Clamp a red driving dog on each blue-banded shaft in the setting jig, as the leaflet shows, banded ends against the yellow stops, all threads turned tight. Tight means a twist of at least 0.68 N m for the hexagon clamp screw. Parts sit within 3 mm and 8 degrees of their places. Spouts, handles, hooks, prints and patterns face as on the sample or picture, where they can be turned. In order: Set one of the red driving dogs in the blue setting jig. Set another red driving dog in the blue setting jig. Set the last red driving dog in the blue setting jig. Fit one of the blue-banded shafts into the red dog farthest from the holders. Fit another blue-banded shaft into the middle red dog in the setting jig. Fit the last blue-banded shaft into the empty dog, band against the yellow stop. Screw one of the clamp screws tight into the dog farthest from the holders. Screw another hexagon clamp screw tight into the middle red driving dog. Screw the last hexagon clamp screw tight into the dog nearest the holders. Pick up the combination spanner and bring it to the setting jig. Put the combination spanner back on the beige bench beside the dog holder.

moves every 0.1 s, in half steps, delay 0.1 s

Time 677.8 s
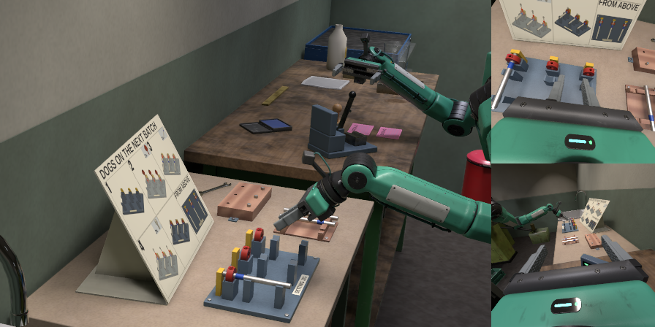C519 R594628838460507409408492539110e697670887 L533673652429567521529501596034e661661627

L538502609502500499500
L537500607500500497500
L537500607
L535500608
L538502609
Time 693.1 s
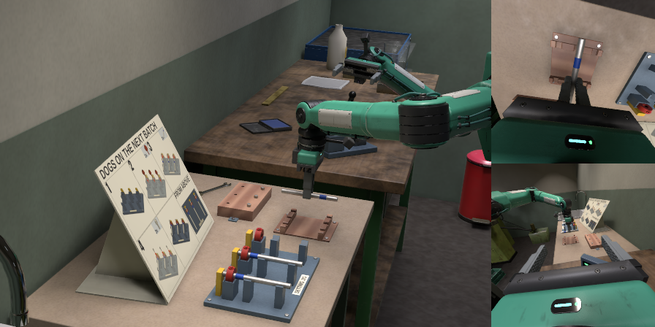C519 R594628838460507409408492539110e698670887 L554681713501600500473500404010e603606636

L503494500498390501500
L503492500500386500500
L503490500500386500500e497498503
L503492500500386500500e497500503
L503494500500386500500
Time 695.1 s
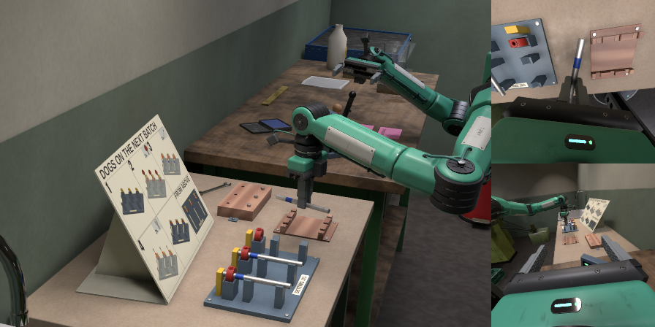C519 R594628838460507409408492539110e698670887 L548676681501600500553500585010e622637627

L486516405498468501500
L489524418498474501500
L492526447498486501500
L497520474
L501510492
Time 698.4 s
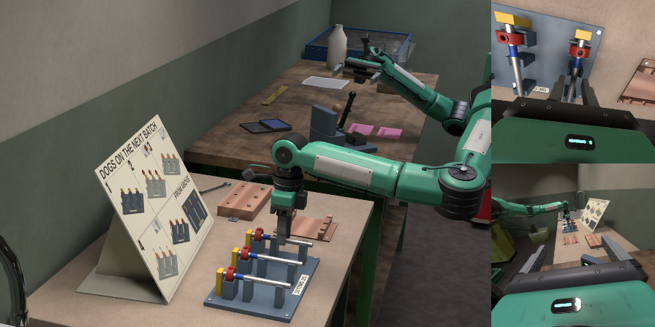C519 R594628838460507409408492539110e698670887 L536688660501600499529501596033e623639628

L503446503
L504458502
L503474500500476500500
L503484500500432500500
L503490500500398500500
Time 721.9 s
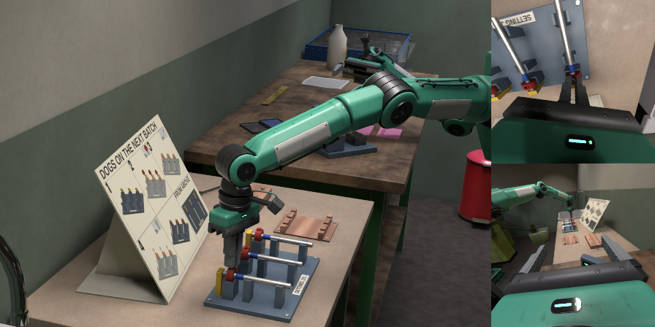C519 R594628838460507409408492539110e698670887 L507681613501600499430500428008e587599655

L505496503500610503500
L507496502500610500500
L506496501500610500500
L504496502500610500500
L504496502500610500500
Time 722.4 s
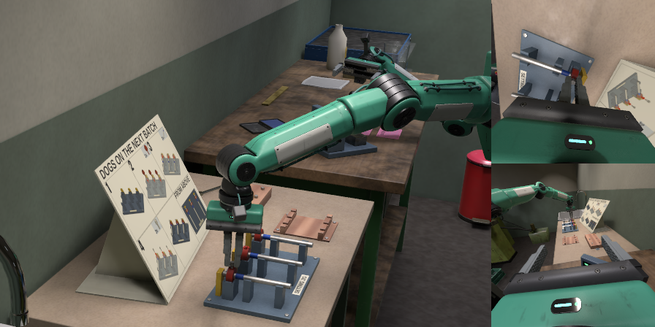C519 R594628838460507409408492539110e698670887 L507681613500600499402500520008e588600652

L504496502500608500500
L505496503501608502500
L507496502500610503500
L507496502498610501500e505506491
L505496503500610500500
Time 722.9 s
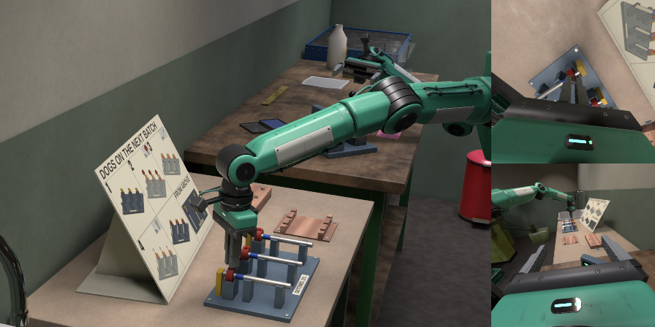C519 R594628838460507409408492539110e698670887 L507681613500600499464501593008e589601651

L504496502500610500500
L504496502500610500500
L505496503500610500500
L507494502500610500500
L507496502500610500500
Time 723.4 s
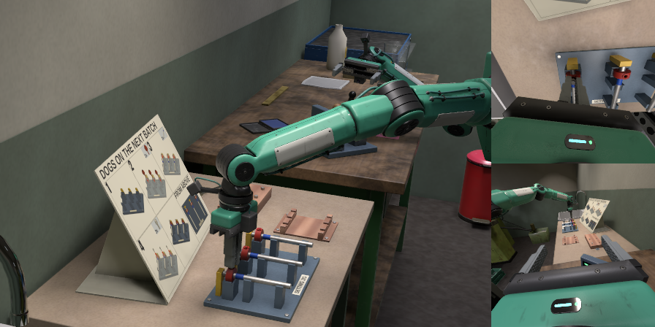C519 R594628838460507409408492539110e698670887 L507681613500600499560501580008e590602650

L504496502500610500500
L505494503500608500500
L505494503500608500500
L507496502500610500500
L506496501500610500500
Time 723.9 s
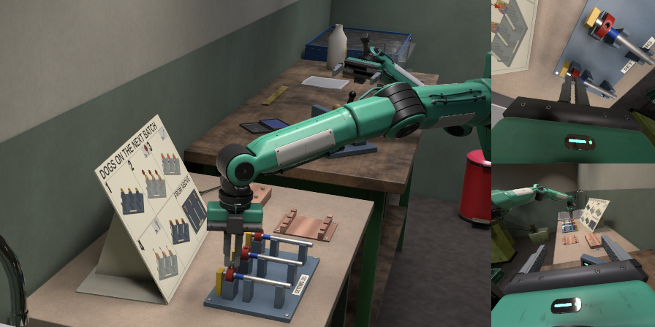C519 R594628838460507409408492539110e698670887 L507681613500600499600500493008e591603648

L506496501500610500500
L507494502500588500500
L507494502500546500500
L504494502500510500513
L504496502500492500500
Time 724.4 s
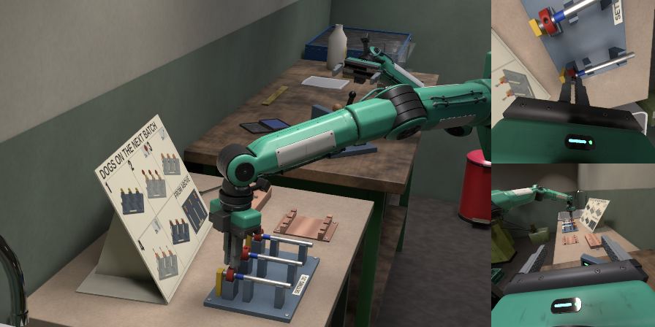C519 R594628838460507409408492539110e698670887 L507681613500600499565499424008e592604648

L505496503500464500500
L507496502500424500500e498504501
L507496502500396500500
L506496501500388500500
L504496502500388500500
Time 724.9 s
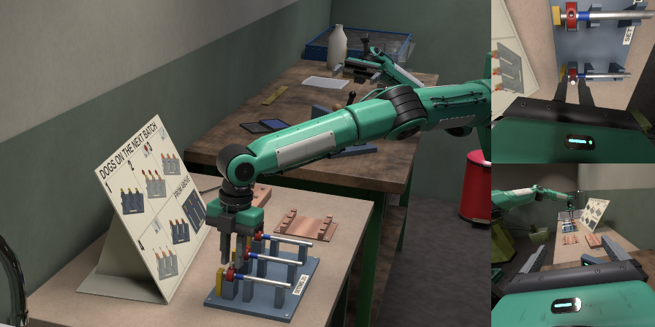C519 R594628838460507409408492539110e698670888 L507682613500600499593499462021e591604648

L504496502500388500500
L504496502500388500500
L505496503500386500500
L507496502500386500500
L506496501498388501500
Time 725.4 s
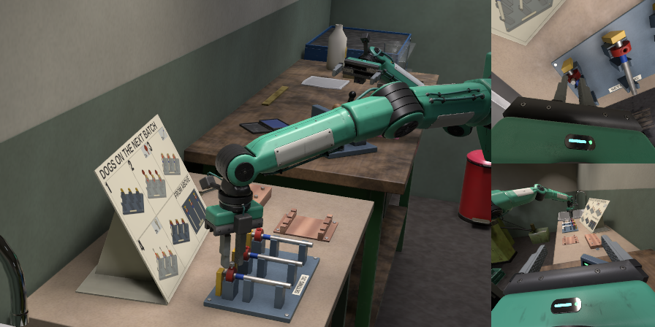C519 R594628838460507409408492539110e698670888 L507681613501600499580500560021e590603650

L504496502498388501500
L505496503500388500500
L504496502500388500500e498504504
L504496502500388500500
L506496501500386500500
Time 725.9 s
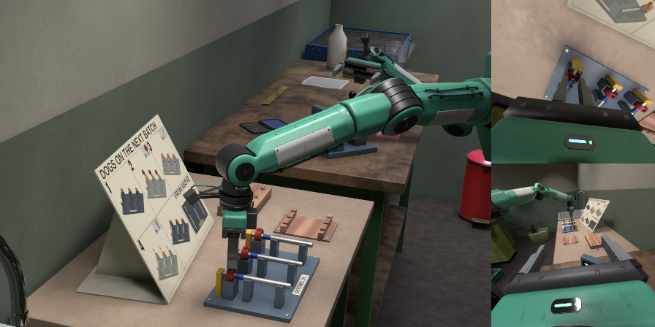C519 R594628838460507409408492539110e698670887 L507681613500600499491501600021e589602650

L506496501500386500500
L504496502498388501500
L505496503498388501500
L505496503500388500500
L507496502500388500500
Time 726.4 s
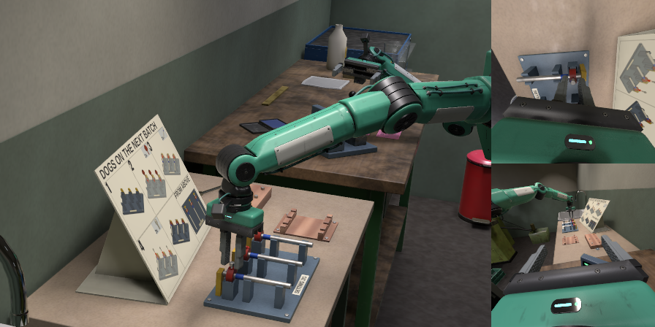C519 R594628838460507409408492539110e698670887 L507682613500600499410500543021e589600651

L506496501500412500500
L506496501500454500500
hold
hold
hold
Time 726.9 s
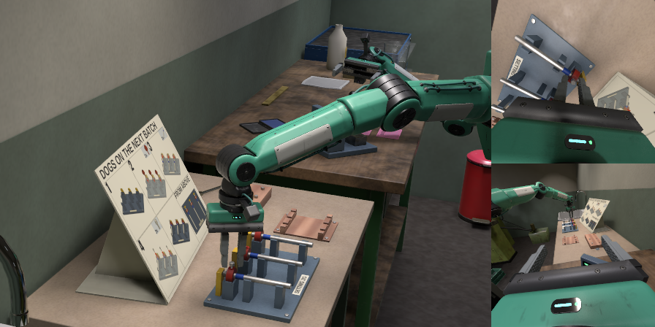C519 R594628838460507409408492539110e698670887 L507681613500600499401500483021e588600652

L505496503500502500486
hold
hold
hold
L504496502500522500500
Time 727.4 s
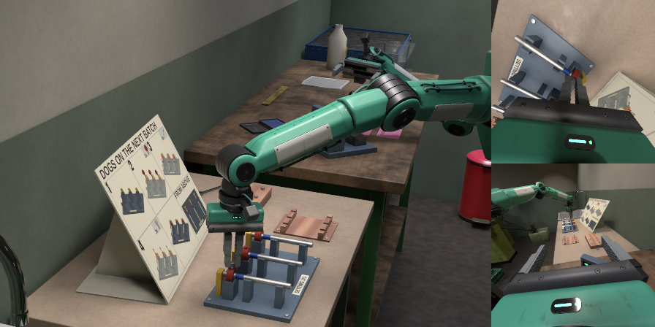C519 R594628838460507409408492539110e698670887 L507681613500600499401500484009e588600652

L504496502501560502497
L504496502501588502500
L506496501498598501500
L504496502498600501500
L504496502500602500500
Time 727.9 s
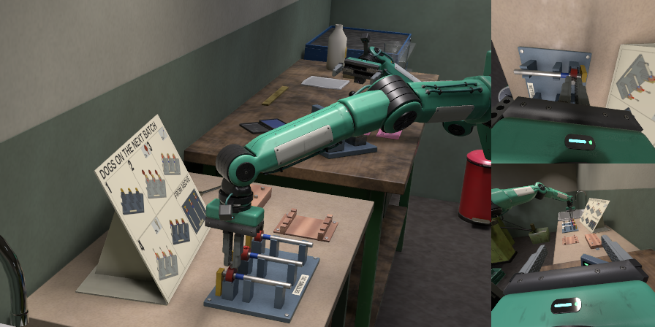C519 R594628838460507409408492539110e698670887 L507682613500600499411501546008e588600652

L504496502500602500500
L505496503501600502500
L505494503501600502500
L505496503500600500500
L505496503500600500500
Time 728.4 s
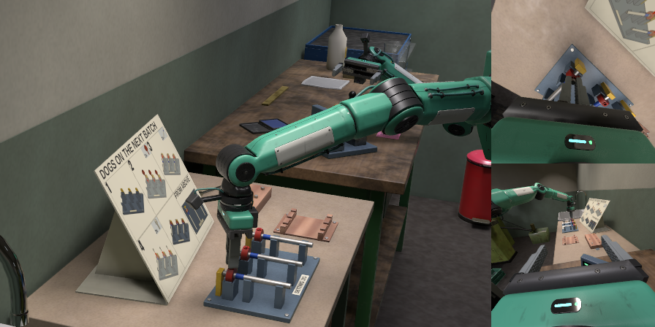C519 R594628838460507409408492539110e698670887 L507682613500600499484501599008e589601650

L505494503501600502500
L505496503501600502500
L505496503500600500500
L505496503500600500500
L505496503500602500500
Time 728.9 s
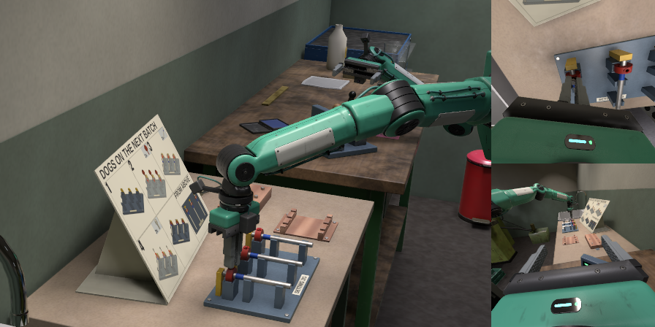C519 R594628838460507409408492539110e698670887 L507682613500600499568501573008e590602649

L507496502500582500500
L507496502500544500504
L507496502500518500500
hold
hold
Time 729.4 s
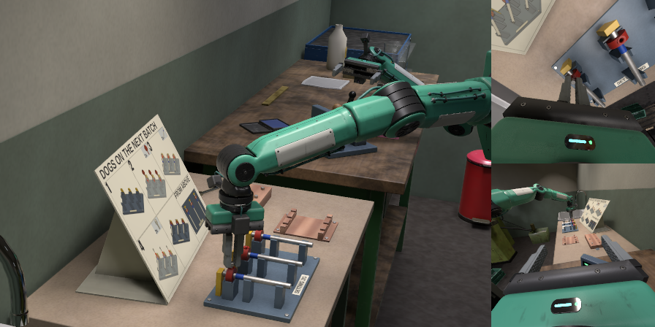C519 R594628838460507409408492539110e698670887 L507682613500600499594501534010e591602649

hold
hold
L505496503500500500512
hold
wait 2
L506494501500476500500
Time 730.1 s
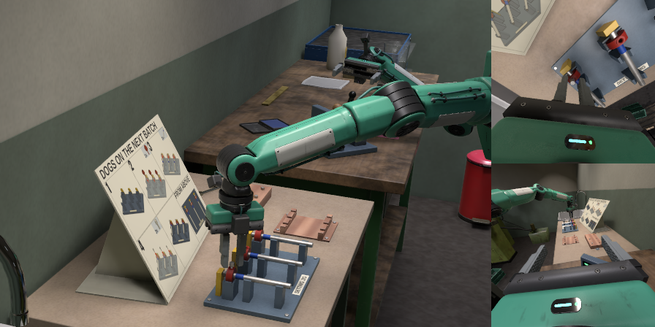C519 R594628838460507409408492539110e698670887 L507682613500600499594500534022e591602649

L506492501500430500500e495506504
L504492502500398500500
L504492502500388500500
L505490503500386500500
L507492502500386500500
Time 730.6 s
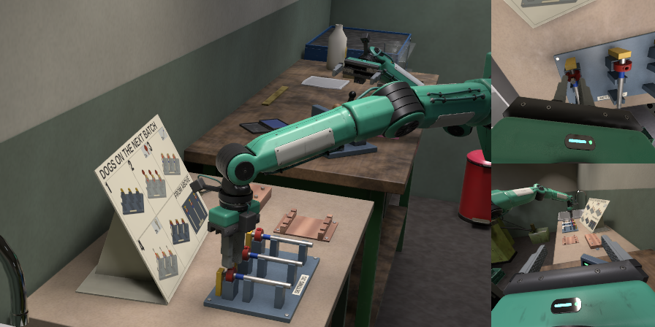C519 R594628838460507409408492539110e698670888 L507681613500600499556501583022e590602650

L507486505501410502500
L506478508500454500500
L508472522500480500506e514480489
L510472546498482501500e530476470
L512474565498476501500e536474468
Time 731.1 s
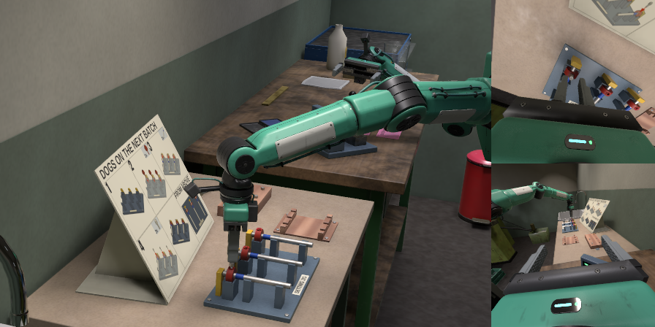C519 R594628838460507409408492539110e698670887 L507677615500600500495501600028e592599648

L513478582500470500500
L515484594500466500500
L515488599500462500500
L515492599502462499500
L516496598502462499500
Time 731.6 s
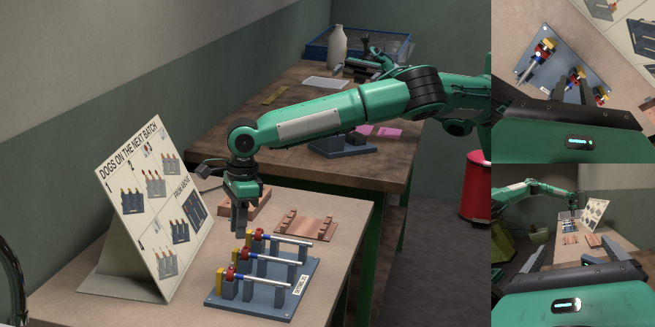C519 R594628838460507409408492539110e698670887 L510674637500600499467501595028e599590642

L515498599501462502500
L515498599501462502500
L515496599502462499500
L513498598502462499500
L513498598500462500500
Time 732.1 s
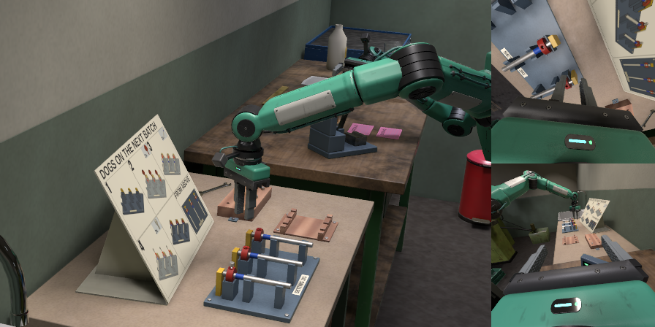C519 R594628838460507409408492539110e698670887 L513674662500600499437501578028e597580648

L513498598500462500500
L515498599501462502500
L513498598501462502500
L515498597502462499500
L513498598502462499500
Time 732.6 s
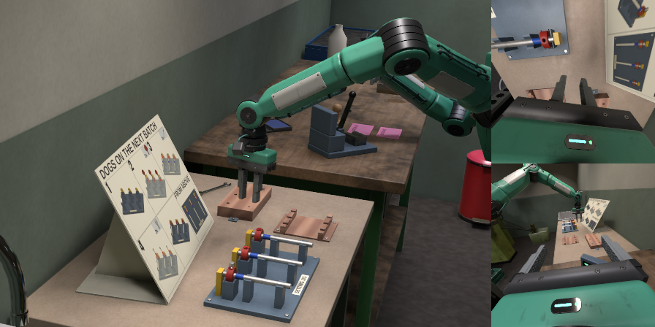C519 R594628838460507409408492539110e698670887 L516674688500600499414500552028e592570661

L513498598500462500500
L513498598500462500500
L513498598500462500500
L513502598501462502500e477494563
L513506598501462502500e475516542
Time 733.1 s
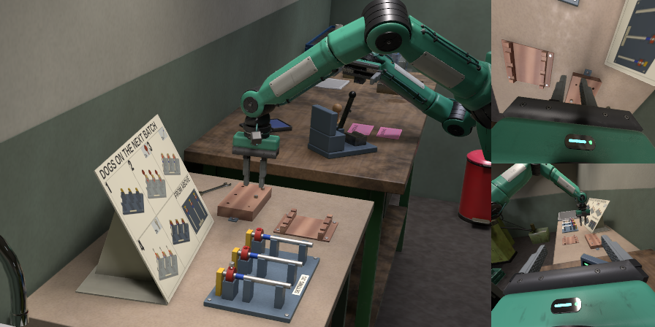C519 R594628838460507409408492539110e698670887 L519674714500600499402501519028e585563681

L512514594500462500500e472526539
L511524589500462500500e469530544
L511540579500466500500e469530554
L510550562503472500500
L507546536503484500500
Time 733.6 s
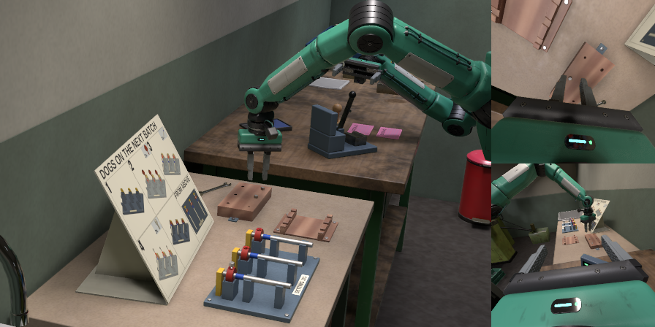C519 R594628838460507409408492539110e698670887 L522681738500600499401500485028e579567693

L504532515
L504516502
L504504499500500500500
hold
hold
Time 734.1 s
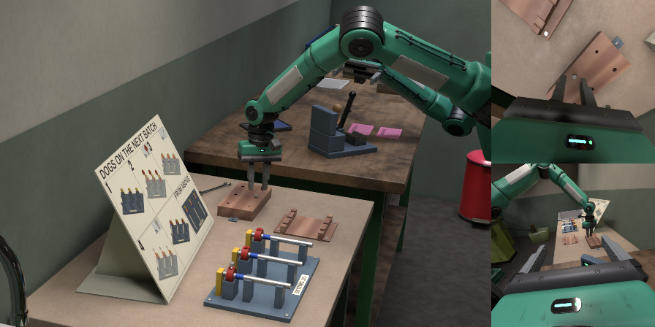C519 R594628838460507409408492539110e698670887 L523689743500600500402500478028e576571698

hold
hold
L500496497
L500498497
hold
hold
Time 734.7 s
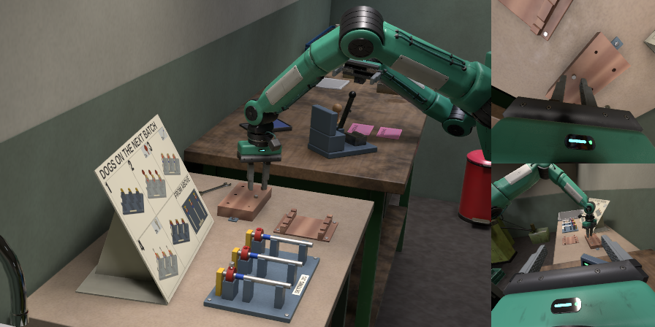C519 R594628838460507409408492539110e698670887 L522689743500600500402500478028e576571698

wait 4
L500506500500500503500
L500514500500498503500
L501524502
L501526502
L503518500
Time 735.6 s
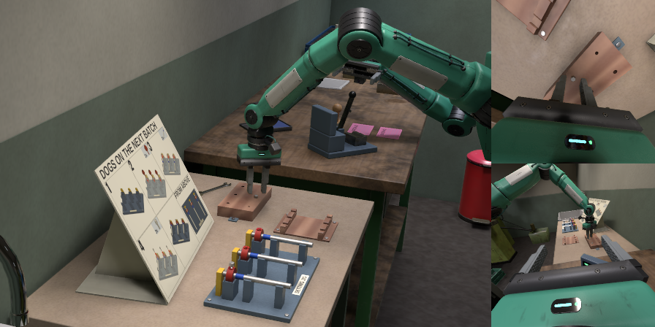C519 R594628838460507409408492539110e698670887 L522692743499600500403499477028e575573700

hold
hold
L503496500498500501472
L502498499
hold
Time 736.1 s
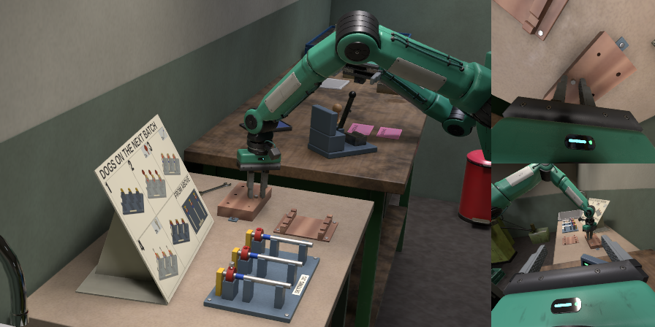C519 R594628838460507409408492539110e698670887 L522694743499600499403499477013e574574701

hold
L503496500
L503486500
L503468500
L503440495501494502500
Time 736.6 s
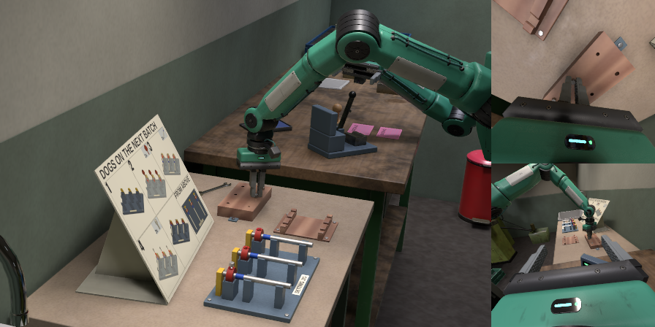C519 R594628838460507409408492539110e698670887 L522693743499600499403499477008e575574701

L502420483500488500500e523462471
L501414457500480500500
L500424430500474500500
L497444409500470500500
L497462396499470498500
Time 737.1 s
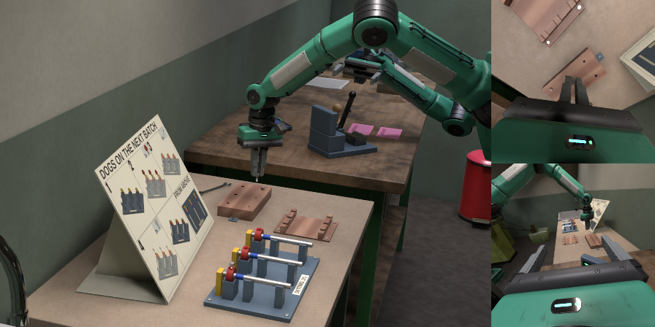C519 R594628838460507409408492539110e698670887 L521674732498600500408498462008e582563690

L496480389499470498500
L496488389500470500500e524508438
L496494389500470500500e523512440
L496494389500470500500e521512447
L496494389498470501500e519512453
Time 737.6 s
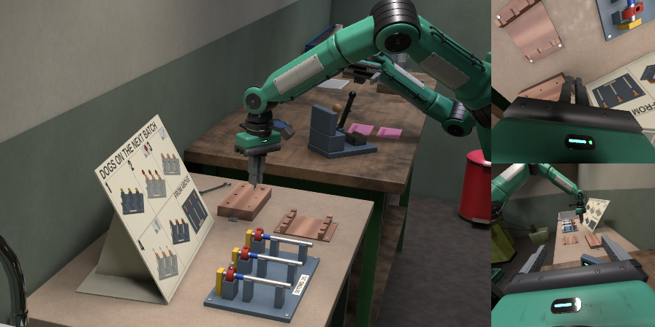C519 R594628838460507409408492539110e698670887 L519670703500600500422500438008e590562673

L496496389498470501500
L496496389499472498500
L496498389499472498500
L496498389498470501500
L498498388498470501500
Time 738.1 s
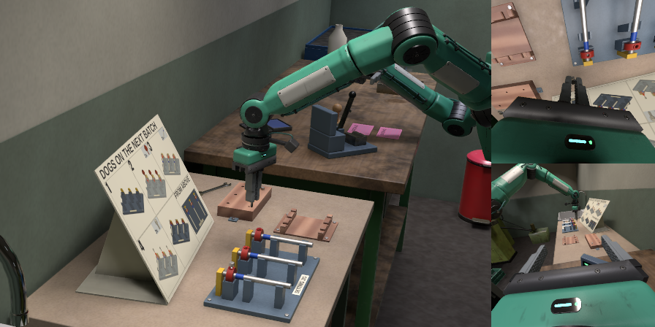C519 R594628838460507409408492539110e698670887 L517670673500600500441500419008e595566660

L498498388500470500500
L498502390500472500500
L497510399498474501500
L497516412497480500500
L500518440497488500500
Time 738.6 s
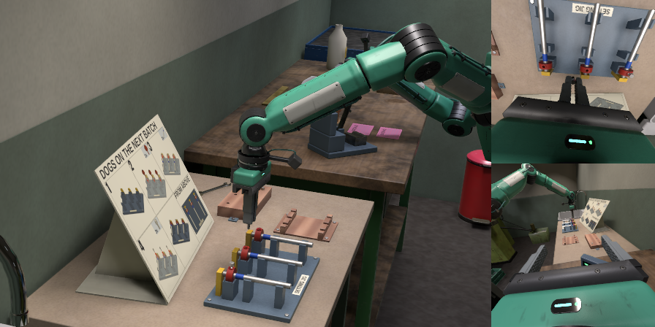C519 R594628838460507409408492539110e698670887 L515672645500600500464500407008e599572651

L500518469
L504510489
hold
hold
hold
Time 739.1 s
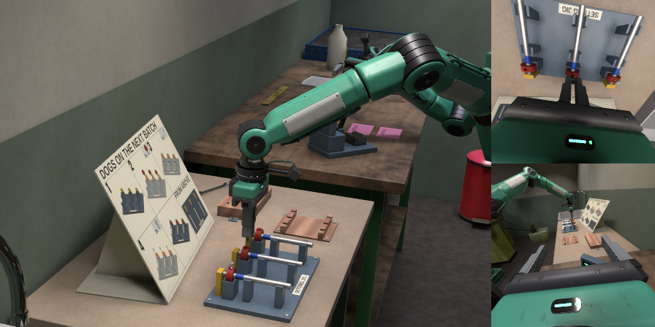C519 R594628838460507409408492539110e698670887 L515676638500600499467499406008e598577649

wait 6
L501504502501500502500
L500512503
L501516502
L503514500
L503512500
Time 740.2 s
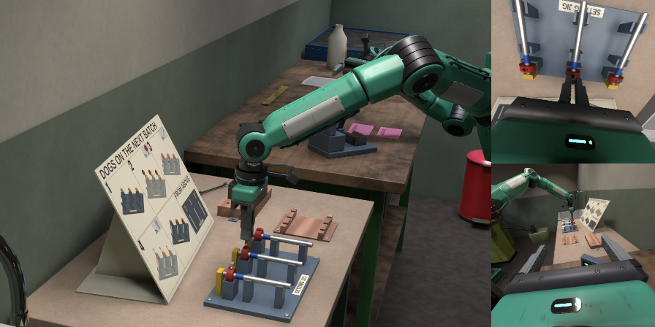C519 R594628838460507409408492539110e698670887 L514678638499600499467499406008e597579649

L503510500501508502500
L504504502501544502500e504524483
L504500502500584500500
L503498500500604500500
L503498500500608500500
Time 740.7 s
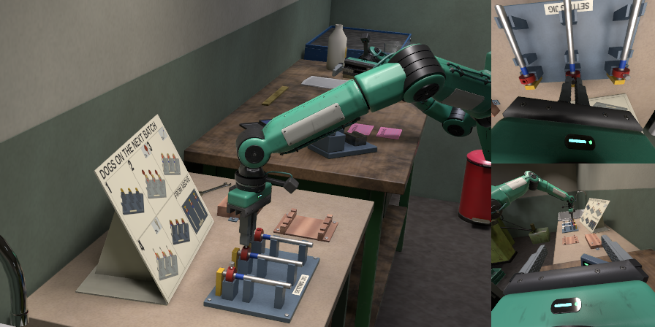C519 R594628838460507409408492539110e698670887 L515681638500600500440500420008e598583646

L503498500500608503500
L504498502500608503500
L504496502500608503500
L503496500498608501500
L503496500500608500500
